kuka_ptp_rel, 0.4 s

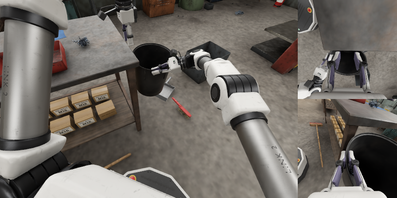R joints 97 -21 31 73 -81 50, 639 177 742, -31 88 -37, 86 42 28, 6. L joints 138 7 67 -6 -71 -49, 651 315 882, 0 0 -100, 72 69 0, 40. Torso joints 404. Camera 127 26 1208, 56 20 -80, 34 -94 0

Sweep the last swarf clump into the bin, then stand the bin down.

R: GRIP(0.0)
L: PTP_REL {A1 0.78, A2 6.79, A3 -3.97, A4 -8.05, A5 -4.53, A6 -12.78}
L: GRIP(39.7)
